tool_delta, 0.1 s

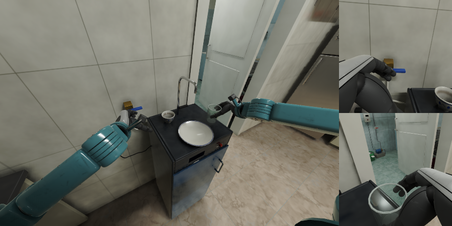R 241 349 485, -60 71 37, 53 0 85, 75, tips 15 3 124, 21 91 125, 4 94 125. L -116 304 357, 45 66 61, 69 18 -70, 96, tips 15 9 124, 21 -102 125, 4 -102 125. Camera 417, 0 59 81, 100 0 0

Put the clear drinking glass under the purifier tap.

R500500500500500500492t500505500i500495500m500495500 L488533475489506493501t500500500i500500500m500499500
